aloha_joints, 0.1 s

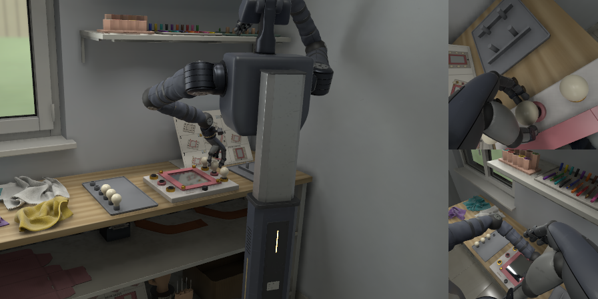R joints 104 28 -33 113 -68 97 -109, 288 -29 1459, -33 38 -87, 76 65 0, 96, tips 15 -12 123, 21 106 124, 4 106 125, -13 107 122, -28 104 102. L joints 68 23 -103 83 74 -44 -6, 492 28 839, -8 23 -97, -32 92 24, 43, tips 15 -18 125, 24 -76 126, 6 -76 126, -10 -40 65, -21 -38 59. Torso joints 799. Base. Camera -1414 618 1503, 91 -30 -28, -30 -95 5
[1.193, 0.402, -1.800, 1.456, 1.284, -0.775, -0.103, 0.45, 0.015, -0.018, 0.125, 0.024, -0.076, 0.126, 0.006, -0.076, 0.126, -0.010, -0.040, 0.065, -0.021, -0.038, 0.059, 1.809, 0.483, -0.575, 1.972, -1.180, 1.697, -1.907, 1.00, 0.015, -0.012, 0.123, 0.021, 0.106, 0.124, 0.004, 0.106, 0.125, -0.013, 0.107, 0.122, -0.028, 0.104, 0.102, 0.799, 0.000, 0.000, 0.000]

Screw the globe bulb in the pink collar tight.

[1.155, 0.421, -1.767, 1.532, 0.990, -0.844, 0.468, 0.45, 0.015, -0.018, 0.125, 0.024, -0.075, 0.126, 0.006, -0.075, 0.126, -0.010, -0.040, 0.065, -0.021, -0.039, 0.059, 1.809, 0.484, -0.574, 1.972, -1.180, 1.697, -1.907, 1.00, 0.015, -0.012, 0.123, 0.021, 0.106, 0.124, 0.004, 0.106, 0.125, -0.013, 0.107, 0.122, -0.028, 0.104, 0.102, 0.799, 0.000, 0.000, 0.000]
